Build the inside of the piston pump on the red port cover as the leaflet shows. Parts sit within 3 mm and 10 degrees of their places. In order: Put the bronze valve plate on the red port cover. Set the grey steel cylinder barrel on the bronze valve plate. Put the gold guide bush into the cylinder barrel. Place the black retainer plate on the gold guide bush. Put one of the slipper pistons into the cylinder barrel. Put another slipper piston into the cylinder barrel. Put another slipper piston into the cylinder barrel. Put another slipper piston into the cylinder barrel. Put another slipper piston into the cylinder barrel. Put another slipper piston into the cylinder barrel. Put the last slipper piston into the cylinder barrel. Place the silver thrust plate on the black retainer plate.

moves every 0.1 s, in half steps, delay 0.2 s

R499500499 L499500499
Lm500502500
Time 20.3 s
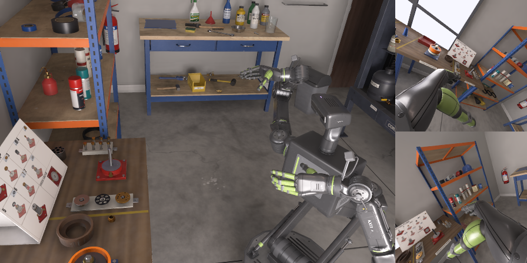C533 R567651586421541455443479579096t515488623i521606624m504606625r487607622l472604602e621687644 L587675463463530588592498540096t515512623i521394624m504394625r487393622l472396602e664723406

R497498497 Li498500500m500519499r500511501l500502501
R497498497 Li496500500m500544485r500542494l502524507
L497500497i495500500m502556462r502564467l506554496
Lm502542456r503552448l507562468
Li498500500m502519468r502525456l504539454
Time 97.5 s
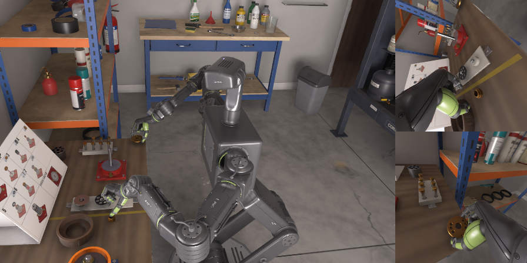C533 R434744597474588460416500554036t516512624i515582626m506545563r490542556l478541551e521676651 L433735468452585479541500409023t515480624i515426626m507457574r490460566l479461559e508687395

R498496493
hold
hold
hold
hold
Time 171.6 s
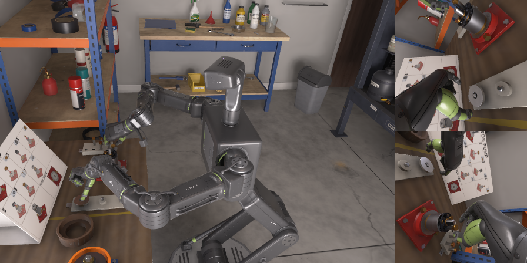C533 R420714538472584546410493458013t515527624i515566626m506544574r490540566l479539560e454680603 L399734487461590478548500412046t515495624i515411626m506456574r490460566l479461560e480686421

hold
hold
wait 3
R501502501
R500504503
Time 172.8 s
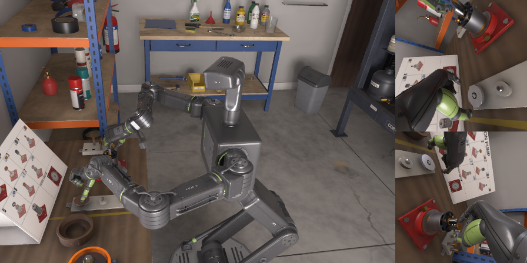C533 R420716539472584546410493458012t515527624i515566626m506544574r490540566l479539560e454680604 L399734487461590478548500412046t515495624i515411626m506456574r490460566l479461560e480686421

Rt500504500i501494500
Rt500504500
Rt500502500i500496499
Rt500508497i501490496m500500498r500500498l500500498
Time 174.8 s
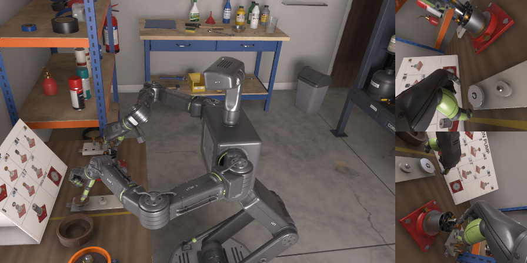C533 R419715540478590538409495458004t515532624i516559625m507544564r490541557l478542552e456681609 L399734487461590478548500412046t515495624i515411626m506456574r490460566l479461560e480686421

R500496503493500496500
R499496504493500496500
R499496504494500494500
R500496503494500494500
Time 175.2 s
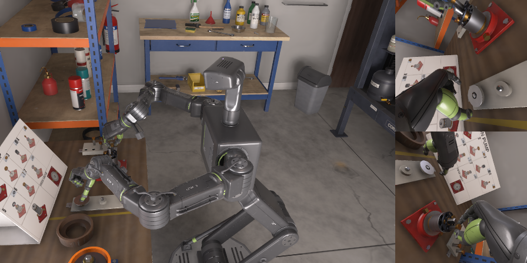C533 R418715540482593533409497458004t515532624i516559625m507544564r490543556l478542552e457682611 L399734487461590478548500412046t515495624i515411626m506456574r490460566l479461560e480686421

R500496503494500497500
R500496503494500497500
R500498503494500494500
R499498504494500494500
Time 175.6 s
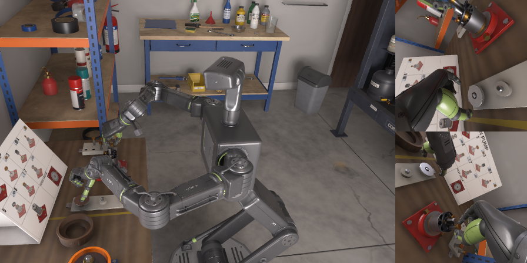C533 R418715541485595529409498458004t515532624i516559625m507544564r490543556l478542552e458682613 L399734487461590478548500412046t515495624i515411626m506456574r490460566l479461560e480686421

R500496503494500497500
R499496501494502497500
R500498503494502494500
R500500503494500494500
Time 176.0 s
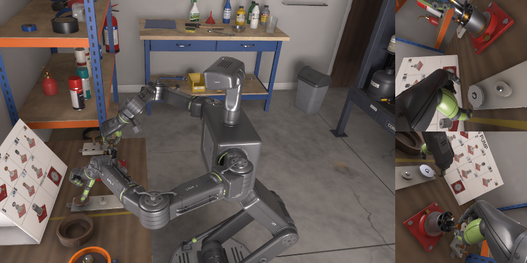C533 R417715541488596525409500458004t515532624i516559625m507544564r490543556l478542552e459683614 L399734487461590478548500412046t515495624i515411626m506456574r490460566l479461560e480686421

R500500503
R501504501497500500500
R501508501
R501510499t500508498
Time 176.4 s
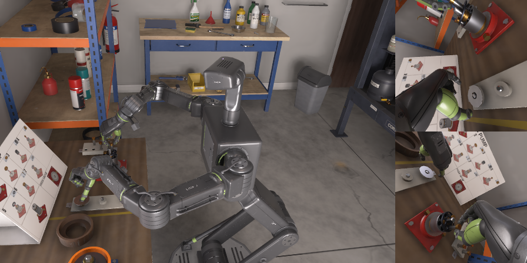C533 R417715542491597522409501459004t515532624i516559625m507544564r490543556l478542552e460684616 L399734487461589478548500412046t515495624i515411626m506456574r490460566l479461560e480686421

R501508499t501510497i502491497m500501499
Rt501511497i502489496
Rt502509497i502491497l500500499
Rt501506499i500495499
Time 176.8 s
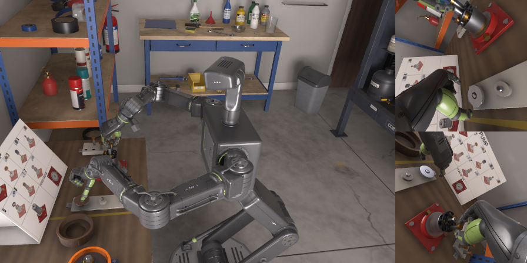C533 R417717542491597522409501459003t515533623i516557625m507545563r490543556l478542552e460684616 L399734487461590478548500412046t515495624i515411626m506456574r490460566l479461560e479686421

Ri500495499
Rt501505499
R503498500t501506499i501493498l500500501
hold
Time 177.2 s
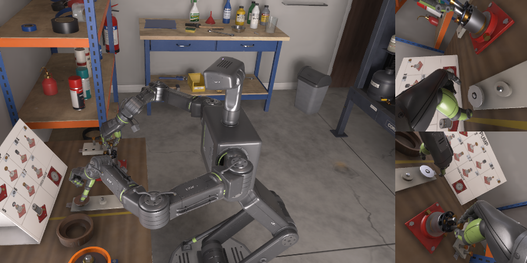C533 R417717542491597521409500459003t515533624i516558625m507545563r490543556l478542551e460684616 L399734487461590478548500412046t515495624i515411626m506456574r490460566l479461560e480686421

R503498500
hold
hold
hold
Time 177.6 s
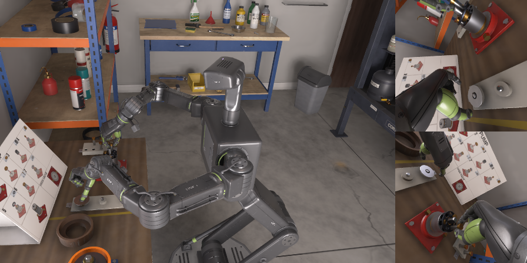C533 R417717542491597521409500459003t515533624i516557625m507545563r490543556l478542552e460685616 L399734487461590478548500412046t515495624i515411626m506456574r490460566l479461560e480686421

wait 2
L509488511504506504500
L517478525509514511500
R503496500t501507498l501500500 L523470536513520515500
L526466542514524517500
L526462545516526518500
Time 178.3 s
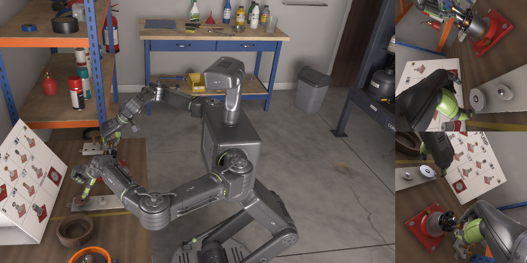C533 R417717542491597521409500459003t515533624i516557625m507545563r490543556l478542552e460685616 L401731491455588485542506409046t515495624i515411626m506456574r490460566l479461560e481687419

L528462546517526520500
L528462546517526520500e508504489
Re499498499 L528466546516526518500
L528474549516526518500
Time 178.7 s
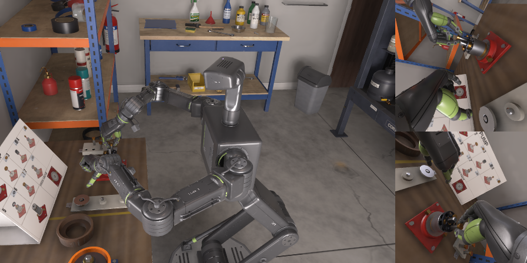C533 R417717542491597521409500459003t515533624i516557625m507545563r490543556l478542552e460685616 L406723502442581506521522405046t515495624i515411626m506456574r490460566l479461560e483688416

L528482552517526517500
L530500552519526515500
L529508551517524514500
L523512542514518511500
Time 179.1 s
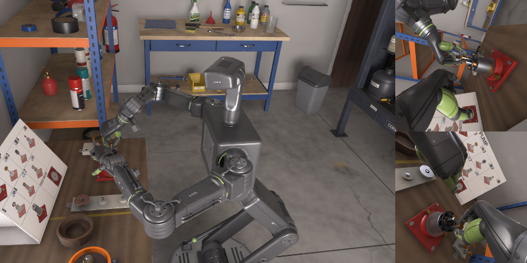C533 R417717542491597521409500459002t515534624i516557625m507545563r490543556l478542552e460684616 L411718514435571528499535406046t515495624i515411626m506456574r490460566l479461560e483693416

L516512529510514507500
L510508515506508503500
hold
hold
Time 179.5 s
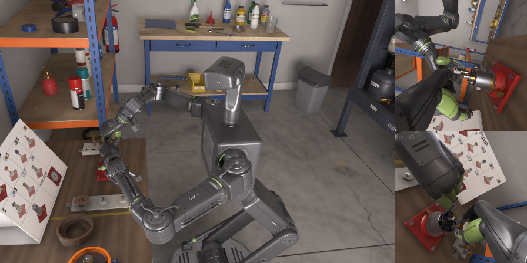C533 R417717542491597521409500459002t515534624i516557625m507545563r490543556l478542552e460684616 L415720523435563542484544411046t515495624i515411626m506456574r490460566l479461560e483701419

hold
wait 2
L504498501
hold
hold
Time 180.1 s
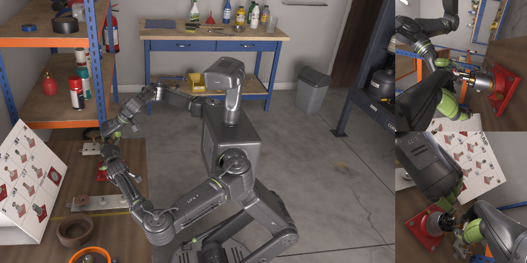C533 R417717542491597521409500459002t515534624i516557625m507545563r490543556l478542552e460684616 L415720523435563543484544412046t515495624i515411626m506456574r490460566l479461560e483701419

hold
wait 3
L503506500
L503514500
L503516500500500503500
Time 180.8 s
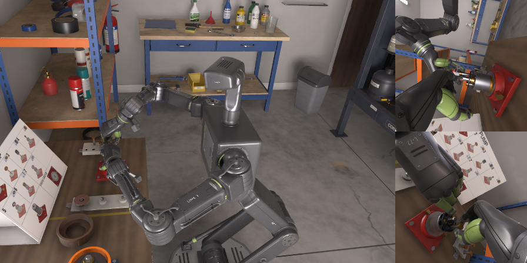C533 R417717542491597521409500459002t515534624i516557625m507545563r490543556l478542552e460684616 L416721523435563543484544412046t515495624i515411626m506456574r490460566l479461560e483702419

L504514499
L504516499
L504514499
L503508500
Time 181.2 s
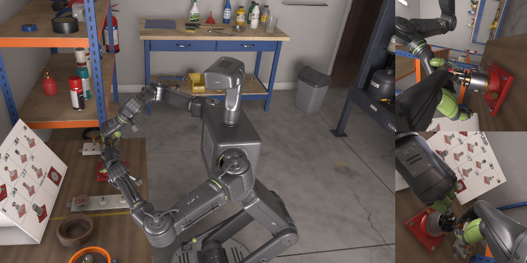C533 R417717542491597521409500459002t515534624i516557625m507545563r490543556l478542552e460684616 L416725523435562543484544412046t515495624i515411626m506456574r490460566l479461560e484705419

hold
hold
hold
hold
hold
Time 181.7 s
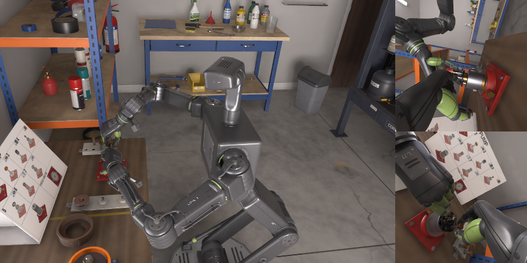C533 R417717542491597521409500459002t515534624i516557625m507545563r490543556l478542552e460684616 L416726523435562543484544412046t515495624i515411626m506456574r490460566l479461560e484706419

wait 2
L503500500
R503502500 Li500500499
R503504500
R503506500
R503506500
